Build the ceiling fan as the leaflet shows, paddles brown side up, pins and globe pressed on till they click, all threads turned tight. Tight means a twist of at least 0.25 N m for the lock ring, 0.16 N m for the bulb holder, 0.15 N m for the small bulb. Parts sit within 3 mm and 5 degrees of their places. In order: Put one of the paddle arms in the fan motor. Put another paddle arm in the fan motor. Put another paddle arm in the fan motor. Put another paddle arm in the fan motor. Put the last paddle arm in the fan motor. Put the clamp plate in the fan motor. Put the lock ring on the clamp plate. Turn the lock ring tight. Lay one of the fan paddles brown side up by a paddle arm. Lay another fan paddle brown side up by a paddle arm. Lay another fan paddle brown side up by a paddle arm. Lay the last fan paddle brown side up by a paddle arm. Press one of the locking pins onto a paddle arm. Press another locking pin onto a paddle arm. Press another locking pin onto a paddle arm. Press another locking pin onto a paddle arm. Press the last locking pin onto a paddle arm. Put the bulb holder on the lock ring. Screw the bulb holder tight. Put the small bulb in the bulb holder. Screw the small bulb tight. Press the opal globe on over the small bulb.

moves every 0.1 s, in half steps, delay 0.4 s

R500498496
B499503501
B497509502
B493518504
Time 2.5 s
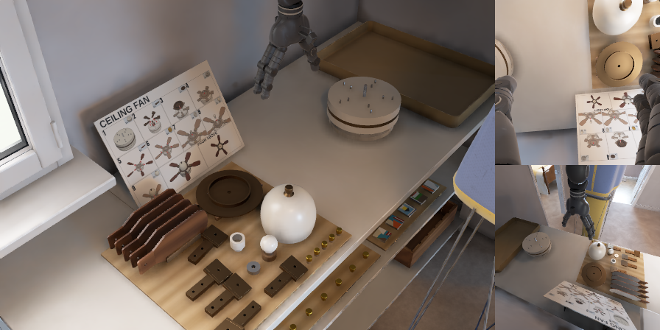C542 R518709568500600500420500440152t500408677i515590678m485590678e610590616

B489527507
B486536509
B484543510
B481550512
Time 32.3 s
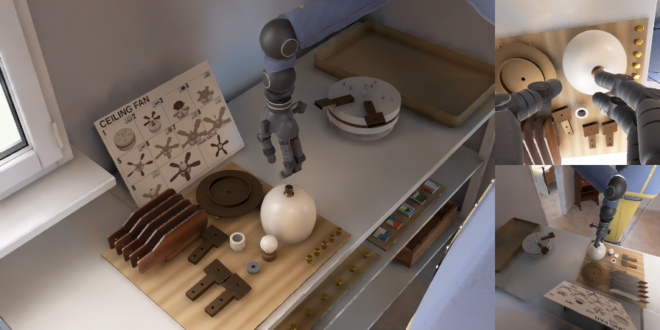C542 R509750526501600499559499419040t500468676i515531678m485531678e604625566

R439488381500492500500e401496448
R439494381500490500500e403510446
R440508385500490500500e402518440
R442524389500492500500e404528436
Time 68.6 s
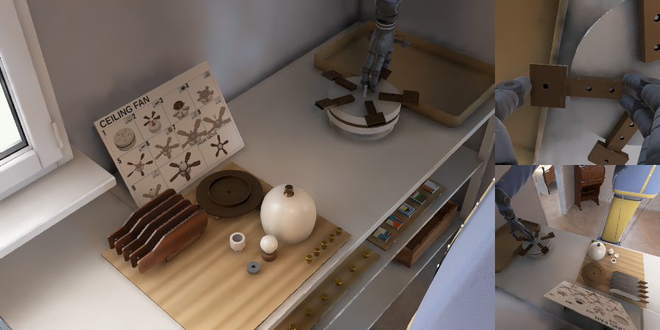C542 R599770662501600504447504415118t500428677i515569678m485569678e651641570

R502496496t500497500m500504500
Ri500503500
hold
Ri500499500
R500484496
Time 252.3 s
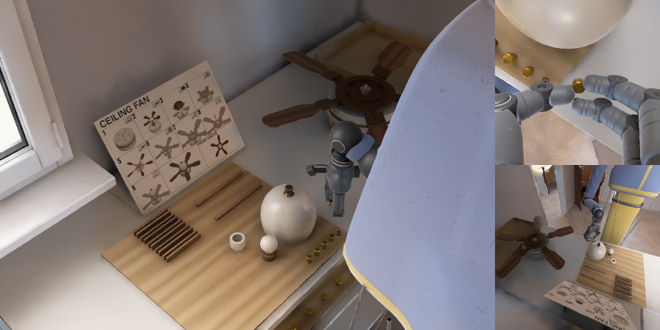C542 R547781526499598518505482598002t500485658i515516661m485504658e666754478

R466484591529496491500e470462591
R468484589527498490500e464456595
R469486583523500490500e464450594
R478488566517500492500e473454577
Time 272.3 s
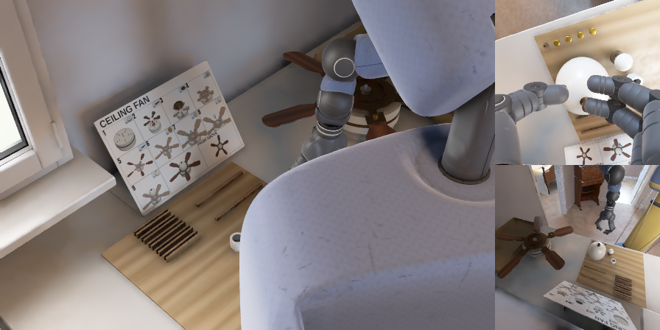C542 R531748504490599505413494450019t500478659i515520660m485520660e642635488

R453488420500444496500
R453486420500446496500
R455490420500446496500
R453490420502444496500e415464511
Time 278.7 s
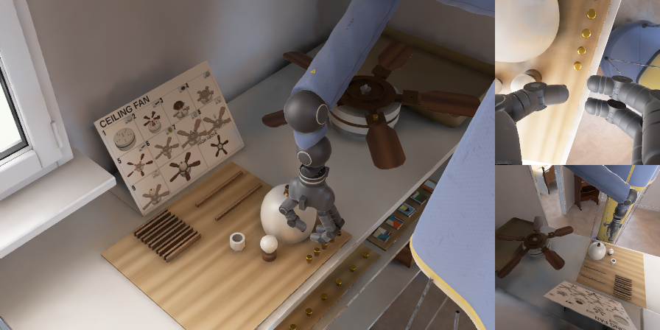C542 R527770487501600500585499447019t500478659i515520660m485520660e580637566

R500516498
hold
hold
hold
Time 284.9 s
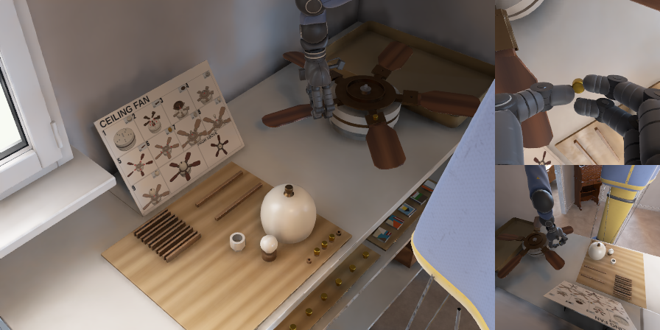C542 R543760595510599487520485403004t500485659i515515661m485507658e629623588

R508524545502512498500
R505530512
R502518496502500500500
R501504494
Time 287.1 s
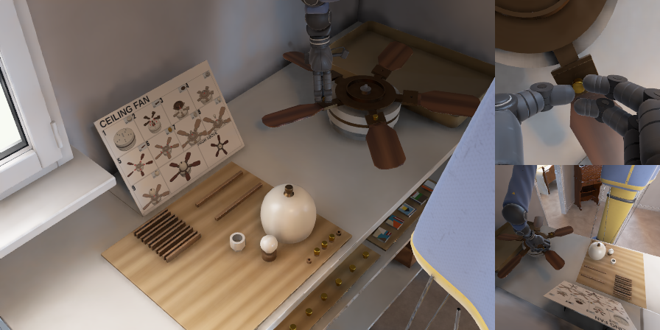C542 R549768627509598482493483402004t500485659i515515661m485507658e623633586

R498502496
R498504496
R500504496
hold
hold
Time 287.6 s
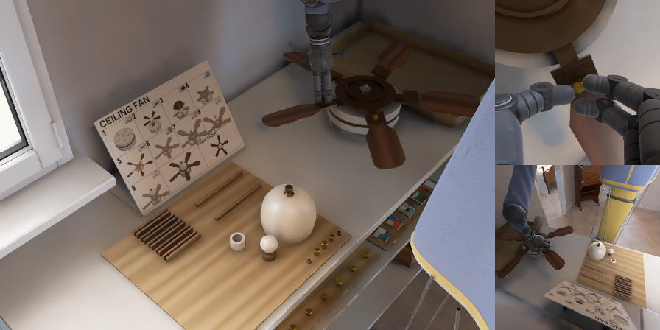C542 R549769627509598482493483402004t500485659i515515661m485507658e623634586

R500502498496500500500t500506497i500490495m500498499
R498504500494500499500t500514492i500484491m500492495
R498506500494500499500t500522485i500477486m500485490
R500508500496500498500t500523483i500475484m500486490
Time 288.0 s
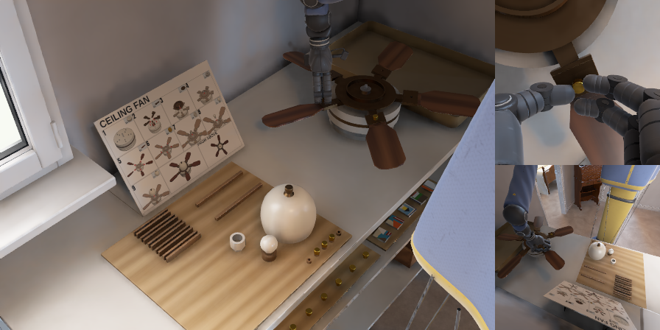C542 R549769627509598482493483402004t500485659i515515661m485507658e622634586

R500510498t500523484i500472483m500490494
R500514496t500521485i500470482
R502514496t500519488i500469480
R501510494t500516489i500488494m500488495
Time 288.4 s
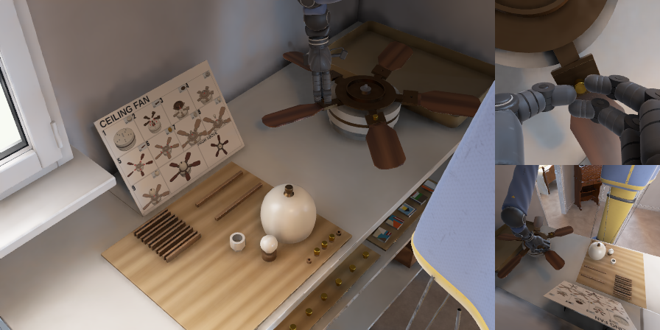C542 R549770627510597478493479403000t500487658i515518661m485500654e618636584

R501506492i500488496
Rt500516490
Rt500517489i500487494m500489495
hold
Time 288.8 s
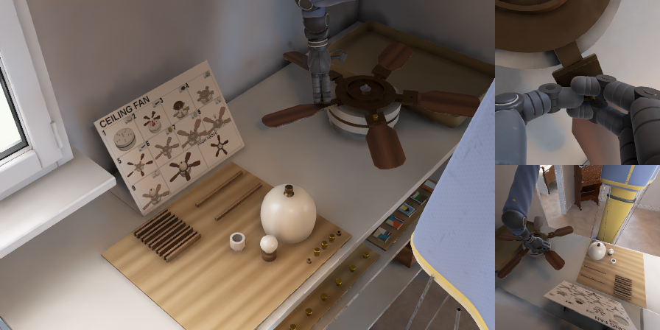C542 R549772627510597478493478403000t500495653i515502653m485498653e616638584

Rt500516489i500487494m500490495
R501504494t500514492i500490496m500492497
R503502494t500511494i500492497m500494498
R505502493t500505498i500497500m500501501
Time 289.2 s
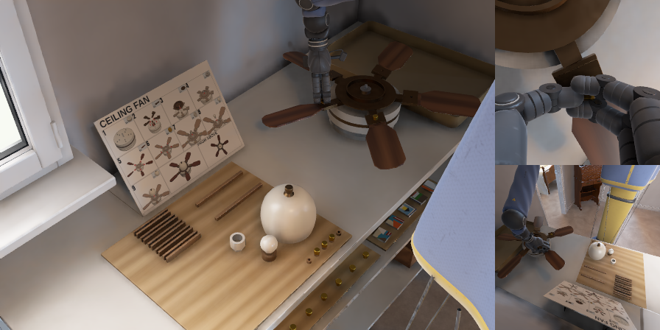C542 R549772627510597478493478403000t500495654i515502655m485498654e616638584

R507502493t500501500i500500501m500504503
R509502493t500500501i500501502m500505504
R511502493
R509502493m500505503
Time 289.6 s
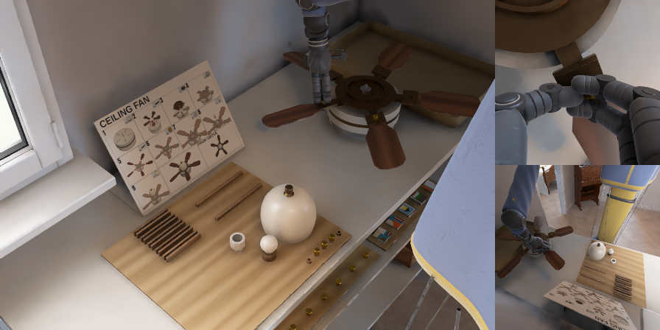C542 R549771627510597478493478403000t500495655i515502656m485498655e616637584

R507502493t500499501i500501501m500505503
Ri500501501
R504500496
Rt500497502i500501502m500506504
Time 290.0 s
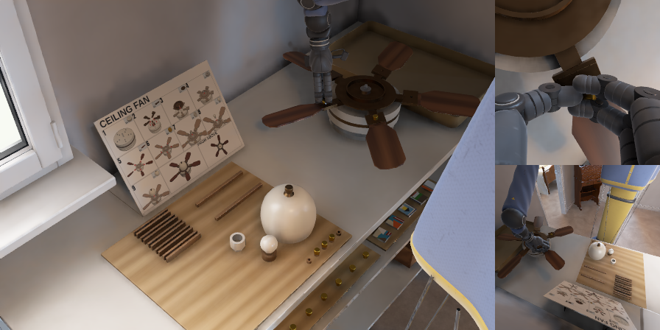C542 R550771627510597478493478403000t500494656i515504658m485499656e618637584

Rt500496502i500502502m500507504
R501500494
Rt500496501i500502501m500508503
Rt500495501
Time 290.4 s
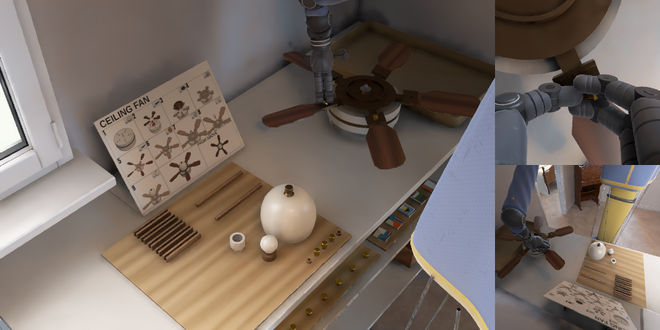C542 R551771627510597478493478403000t500494656i515504658m485500656e619637585

hold
Rm500508504
Rm500508504
Rt500498501i500500501
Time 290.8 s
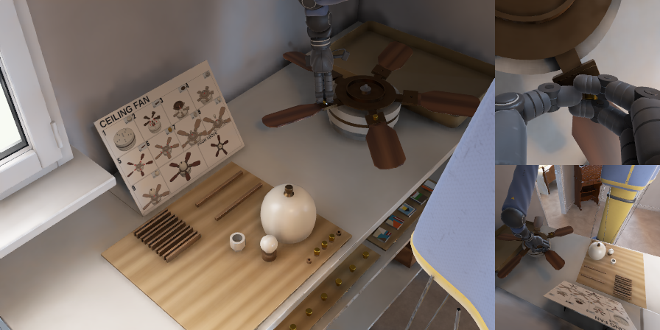C542 R551771627510597478493478403000t500494656i515505658m485500656e619637585

hold
Rt500501500i500498500m500505503
R499500494498500500500m500504503
R500496496496500500500
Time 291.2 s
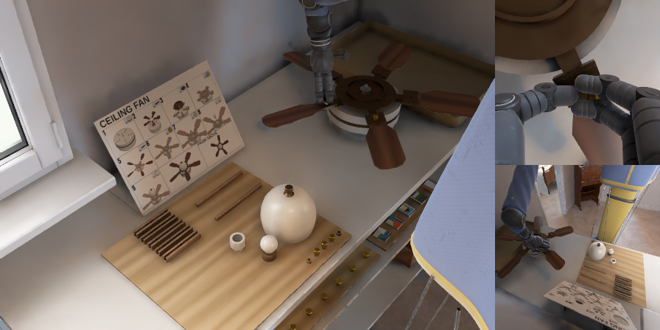C542 R551771627510597478493478403000t500489657i515506659m485503656e619637585

R499494494494500501500
R497492494490502501500t500501500m500502502
R497492492486502501500t500502500m500500501e446520481
R497492494484502499500t500502499m500499500e429520472
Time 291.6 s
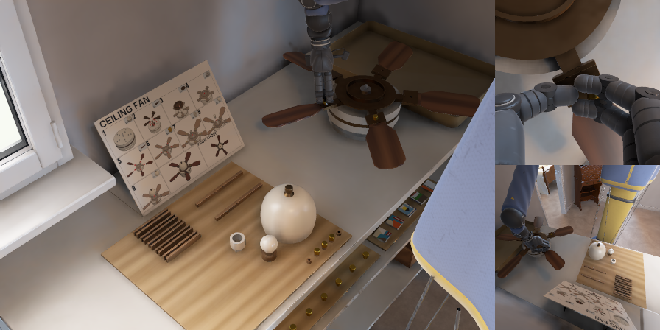C542 R551771627510597476493477403000t500490657i515505659m485504656e618637584

R495492494486502499500e427522470
R495490494490502501500m500498500e442522475
R499490494494500501500
hold
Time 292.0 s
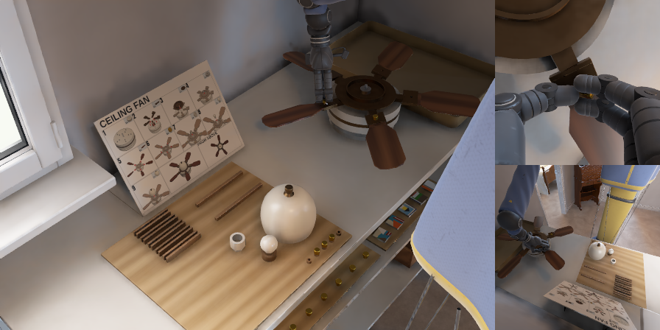C542 R550770627509595469492470405000t500490658i515505659m485507659e614638583

Rt500501500m500500501
Rt500502500m500499499
Rt500501501m500499500
Rt500502500m500498499
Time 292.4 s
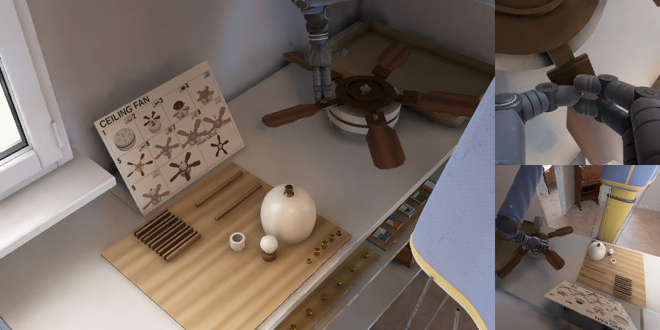C542 R549769626509592461492462408000t500491657i515505659m485506659e605640579

hold
hold
hold
hold
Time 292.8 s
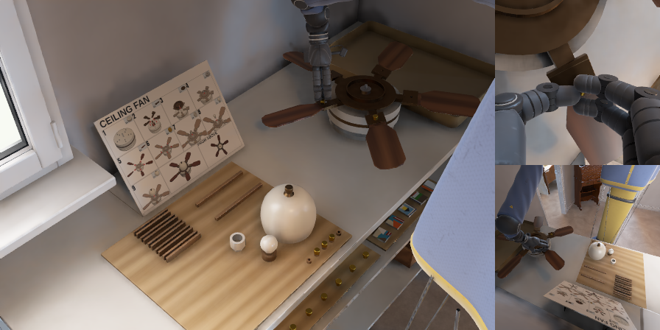C542 R549769626509592461491462408000t500492657i515505659m485506659e604640579

Rt500500501m500499500
Rt500501500
hold
Rm500499499
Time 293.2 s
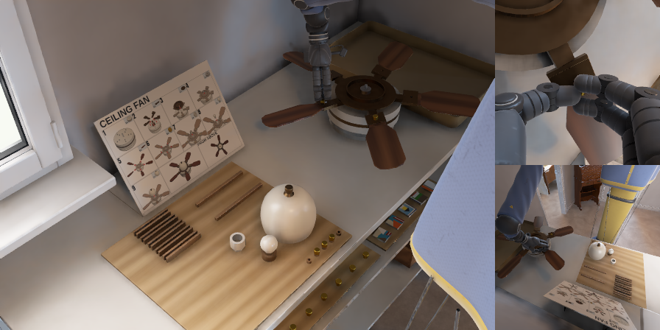C542 R549769626509592461491462408000t500492657i515505659m485505659e604640579

hold
hold
hold
hold
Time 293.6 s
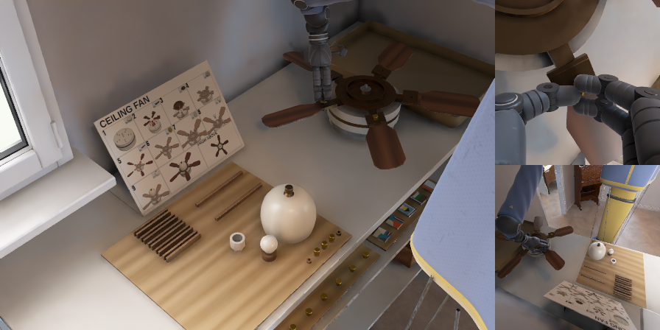C542 R549769626509592461491462408000t500492657i515505659m485505660e604640579

hold
R503500492
R503500490t500498500i500502500m500502500
R503500488t500491502i500509501m500509501
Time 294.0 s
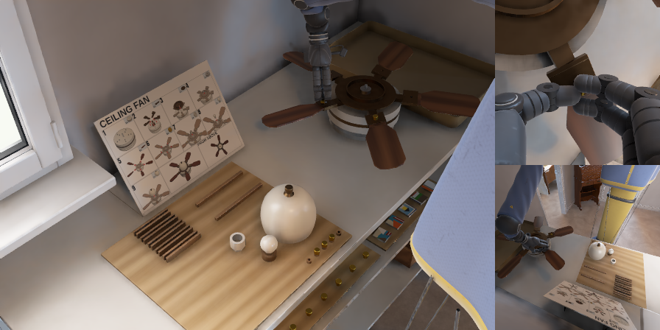C542 R549769626509592461491462408000t500492657i515505659m485505659e604640579

R503500488t500485503i500515501m500515501
R503500488t500485504i500514501m500514501
R501500488t500487503i500509500
R501498490t500496500
